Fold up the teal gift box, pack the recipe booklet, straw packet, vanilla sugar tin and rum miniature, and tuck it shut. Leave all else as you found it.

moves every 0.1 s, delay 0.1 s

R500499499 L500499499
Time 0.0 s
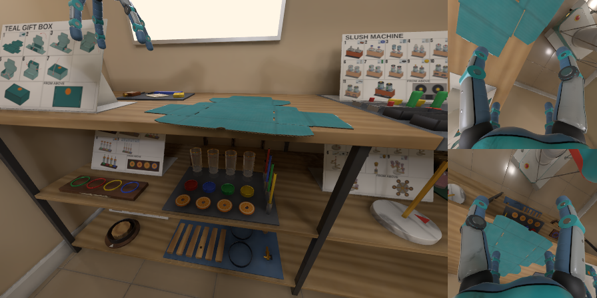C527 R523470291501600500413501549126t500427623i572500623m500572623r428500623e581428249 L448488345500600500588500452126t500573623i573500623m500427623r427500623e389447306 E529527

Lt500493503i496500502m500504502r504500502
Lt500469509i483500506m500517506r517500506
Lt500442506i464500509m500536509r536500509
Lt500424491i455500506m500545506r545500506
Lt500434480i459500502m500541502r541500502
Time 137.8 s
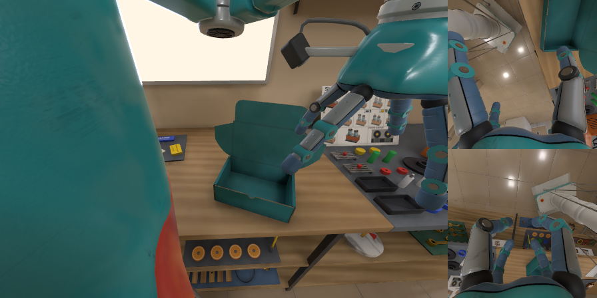C535 R597541207500600500418500557046t500471623i529500623m500530623r470500623e602494134 L542531284500600499461501592126t500573623i596500608m500428623r404500608e503487345 E560535

hold
L489513514500499500500t500498500m500501500
L479526529500496500500t500490500m500510500
L474530533500490500500t500488500m500511500
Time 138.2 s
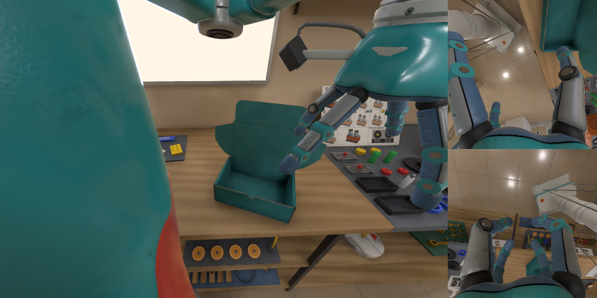C535 R597541207500600500418500557046t500471623i529500623m500530623r470500623e601494135 L539535289500600499459501591126t500571623i596500608m500429624r404500608e495490349 E560535

L474527531500485500500t500489499m500510499
L474526529500483500500t500492499m500510499
L473525528500482500500t500494500m500504500
L471524528500481500500t500495500m500505500
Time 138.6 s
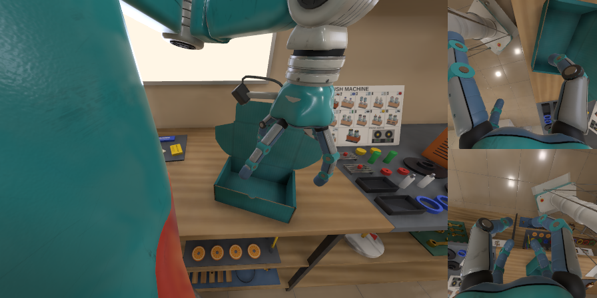C535 R597541206500600500418500557046t500471623i529500623m500530623r470500623e602494134 L528548302500600499440501580101t500557623i596500608m500443623r404500608e475493355 E560535

L469523528500481500500t500502501m500506500
L468522527501481500500t500494501i497500503m500521499r503500503
L467521525501481500500t500498500i500500501m500502500r501500500
L466519524500481500500t500496500m500503500
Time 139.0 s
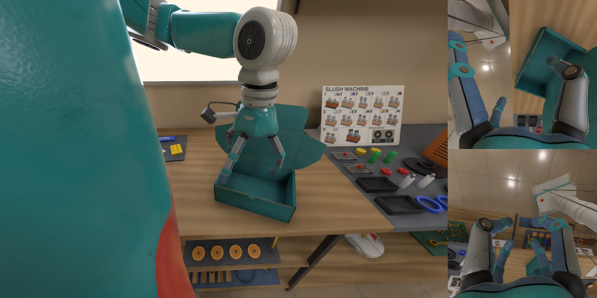C535 R597541206500600500418500557046t500471623i529500623m500530623r470500623e602494134 L515558314501600500420501559085t500553624i596500609m500455623r405500609e455492357 E560535

L464517524500482500500t500500499i501500499m500491500r499500499
L463515524500482500500r497500497
L463514523500481500500t500501500m500495500r497500497
L463513523500481500500r497500497
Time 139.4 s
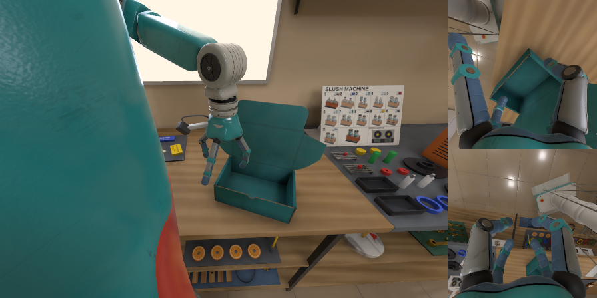C535 R597541206500600500418500557046t500471623i529500623m500530623r470500623e602494134 L499566325501600500406501535091t500552623i595500610m500448623r406500611e438484355 E560535

L463512524500481500500
L462510525500482500500
L462509526500482500500
L462508527500481500500
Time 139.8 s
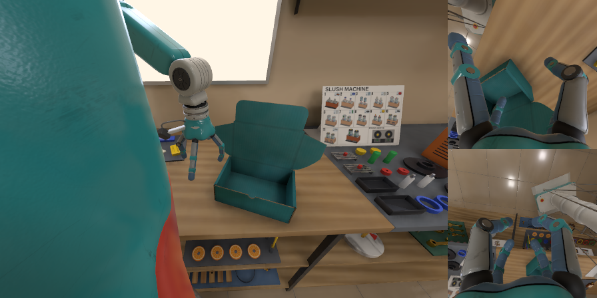C535 R597541206500600500418500557046t500471623i529500623m500530623r470500623e602494134 L483571336501600500400501507092t500553623i595500610m500447623r407500611e427472352 E560535

L462508528500481500500
L462507528500482500500
L462506529500482500500
L462505531500481500500
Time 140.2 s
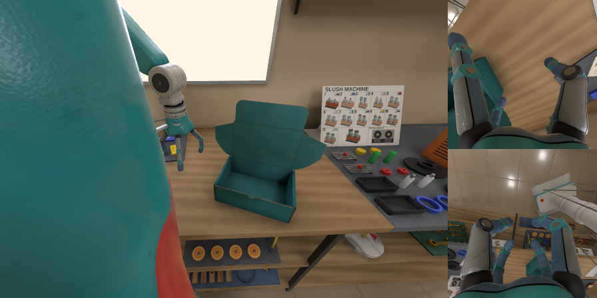C535 R597541206500600500418500557046t500471623i529500623m500530623r470500623e602494134 L467575348501600500402501478092t500553623i595500610m500447623r407500611e422463349 E560535

L461505532500481501500
L462505532500481500500
L462505532500481500500
L462505533500482500500
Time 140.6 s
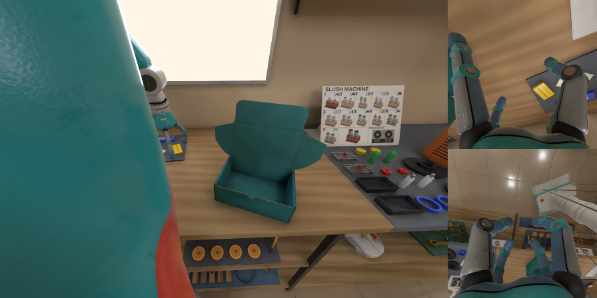C535 R597541206500600500418500557046t500471623i529500623m500530623r470500623e602494134 L450578362500600500413500451092t500553623i595500610m500447623r407500611e421459347 E560535

L462505533500482500500
L463505533500481500500
L463505532500481500500
L464507531500483500500
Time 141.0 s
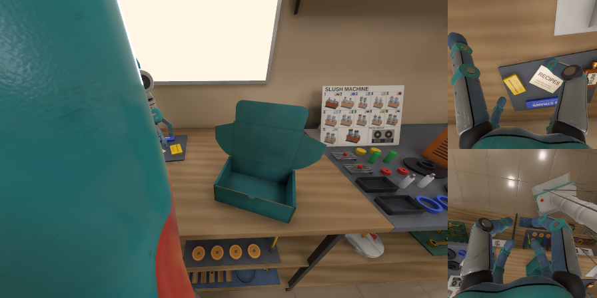C535 R597541206500600500418500557046t500471623i529500623m500530623r470500623e602494134 L434580377500600500430500429092t500553623i595500610m500447623r407500611e420463347 E560535

L466511530500485500500
L469519529500491500500
L472526525
L483518515
